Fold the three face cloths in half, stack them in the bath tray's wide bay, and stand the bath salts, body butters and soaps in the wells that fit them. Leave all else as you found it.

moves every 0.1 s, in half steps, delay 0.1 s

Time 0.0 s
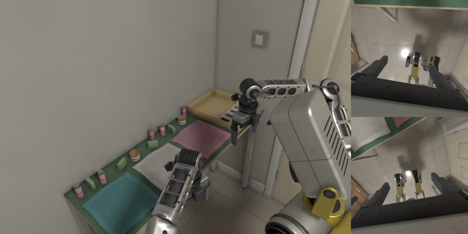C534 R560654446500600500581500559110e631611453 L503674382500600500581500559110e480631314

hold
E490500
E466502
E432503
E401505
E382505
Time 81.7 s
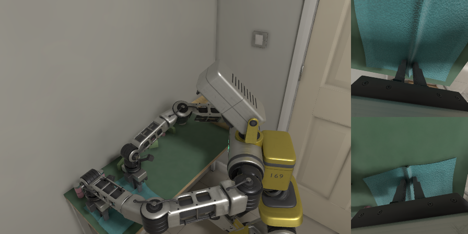C534 R446714438500600500574500433018e498645485 L415714405500600500574500433019e476658365

hold
R500502500500500498494 L500502500500500500494
hold
R500502500500500500500
hold
R500502500500500500496 L500504500500500500496
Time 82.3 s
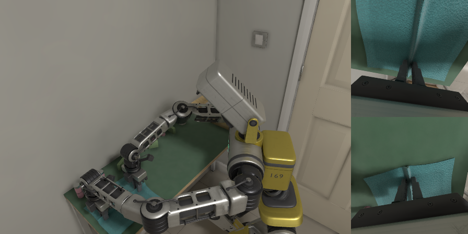C534 R446714438500600500574500433013e498645485 L415714405500600500574500433013e476658365

hold
hold
hold
R500502500500500500495 L500504500500500500495
L500504500500500500495
hold
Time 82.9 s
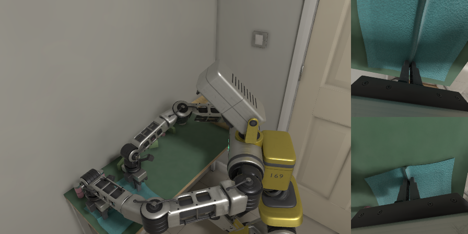C534 R446714438500600500574500433005e498645486 L415714405499600500574500433005e476658365

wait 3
R500496500 L500496500
R500488500e503486495 L500488500
R500482500 L500482500
R500478500 L502478500
R500476500 L500476500
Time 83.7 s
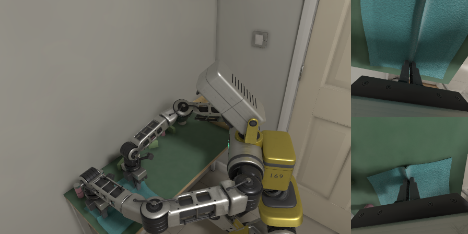C534 R446712438500600500574500433005e498643485 L415712405499600500574500433005e476657365

R500472500 L500474500e500480502
R500468500 L500468500
R500464500 L500464500
R500460502 L500460500
R498456502 L500456500
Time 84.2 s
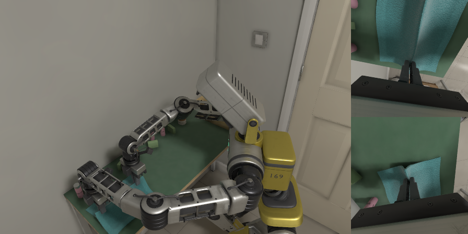C534 R446703438500600500574500433005e499640485 L415703405500600500574500433005e476653365

R500452500 L500450500
R500448498 L500448498
R500446500 L500444500
R500442502 L500442502
R503440505502496500500 L505440505500496498500
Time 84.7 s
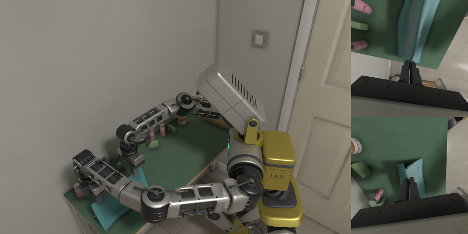C534 R446689438500600500574500433005e501634484 L415689405500600500574500433005e476647367

R507440513502492500500 L512440508500492498500
R516440529500490500500 L527440519500490500500e508466500
R525442548500488500500 L542442532500486500500e511466494
R529456557500484500500 L549456539500484500500e510476490
R526474556500482498500 L550474541500482500500
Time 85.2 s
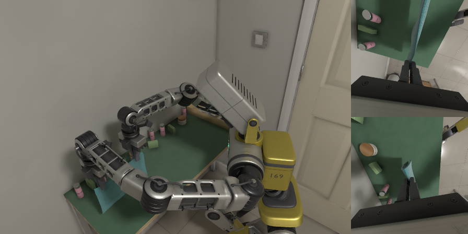C534 R450673446499600500580501440005e505625490 L422673410500600500580500440005e478639369

R524486554500480498500 L547486539500480500500
R524490554500478500500 L547492539500478500500
R523492552500478500500 L548494541500478498500
R521496553500480500500 L548494541502480498500
R519498551500482498500 L545496539502482500500
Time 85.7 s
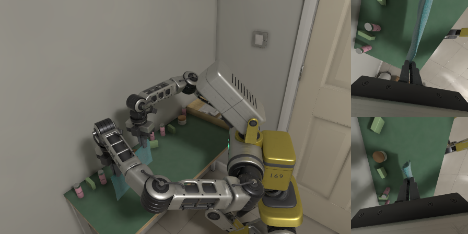C534 R456670460500600500590500456005e509620507 L435670421500600499590500456005e479636367

R518496547500484498500e519492543 L542498536500484500500
R517496543502484500500 L538498535500484500500
R515498540502486500500 L536498533500486500500e502488510
R512500536500488500500 L533498530500488500500
R511500532500490500500 L530498524500490500500
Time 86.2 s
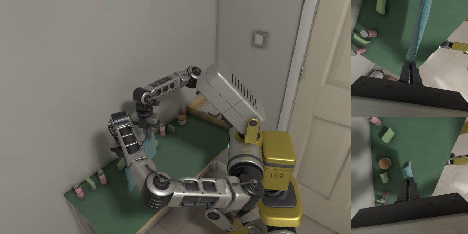C534 R461669472500600500595500469005e514619519 L446669430499600500595500469005e479634369

R510498529500490500500 L525500521500490498500
R509498525500492500500 L522500518500492498500
R509500521500494500500 L520500516502494500500
R506500517500494500500 L515500515502494500500
R505500515500494500500 L513500514500494500500
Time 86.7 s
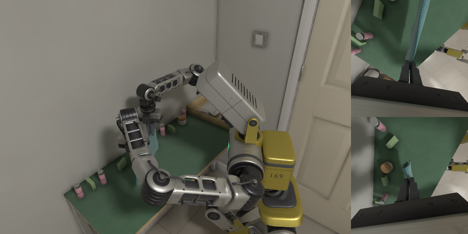C534 R463669479500600500597500477005e517619526 L453669435500600500597500477005e479633371

R505500513500496500500 L513500512500496500500
R504500507 L508498507
R500500502 L502500502500498500490
hold
hold
